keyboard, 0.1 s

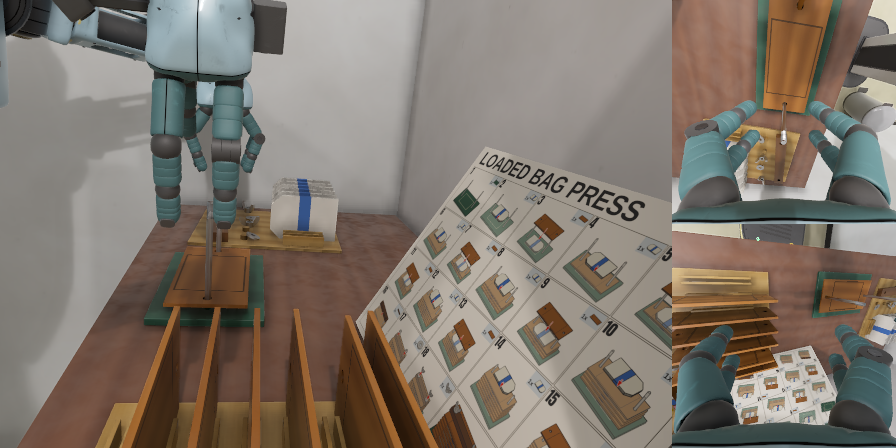R -97 68 385, -7 93 37, -16 -37 91, 106, tips 19 -61 131, 19 61 131, -19 61 131, -19 -61 131. L -166 135 780, 1 100 1, -96 1 -27, 53, tips 19 33 131, 19 -36 131, -19 -36 131, -19 38 131. Base. Camera 333, 3 27 96, 100 -10 0

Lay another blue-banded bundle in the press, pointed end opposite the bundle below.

L> d5 w13 q4 x21 thumb 0 -4 0 index 0 3 0 middle 0 3 0 ring 0 -4 0
